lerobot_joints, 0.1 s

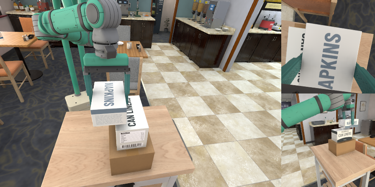R joints 41 109 -84 62 -81 99 -134, 782 -145 1215, 11 -5 -99, -41 -91 1, 108. Camera 1160 -295 1546, -64 49 -59, 56 82 7
{"j1.pos": 41.2, "j2.pos": 109.0, "j3.pos": -84.4, "j4.pos": 61.6, "j5.pos": -80.9, "j6.pos": 99.1, "j7.pos": -133.9, "grip.pos": 85}

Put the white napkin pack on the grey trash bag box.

{"j1.pos": 37.4, "j2.pos": 109.2, "j3.pos": -84.8, "j4.pos": 61.6, "j5.pos": -80.7, "j6.pos": 99.1, "j7.pos": -130.2, "grip.pos": 82}
